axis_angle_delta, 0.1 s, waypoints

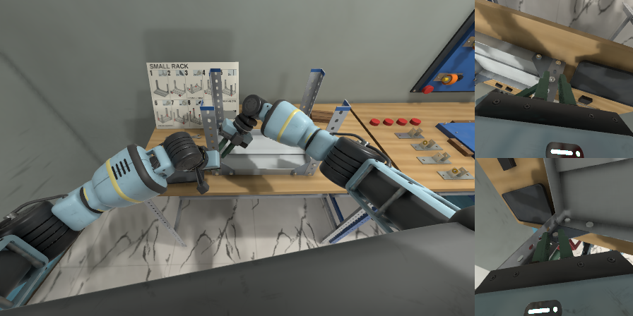R 586 -28 101, -13 62 -77, -13 -78 -61, 18. L 526 8 94, 40 -27 -87, 20 96 -21, 19. Base. Head -10 49. Camera 140 -13 577, 65 -11 -75, -17 -99 0

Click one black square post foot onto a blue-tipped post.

right position: 2.0 -4.0 4.0; rotation: -0.95 -0.29 -0.06 8.9
left position: -0.9 3.0 3.9; rotation: 0.44 -0.14 -0.89 20.2; gripper: 6.3
base: 0.1 0.0 0.0
head: -0.2 0.0
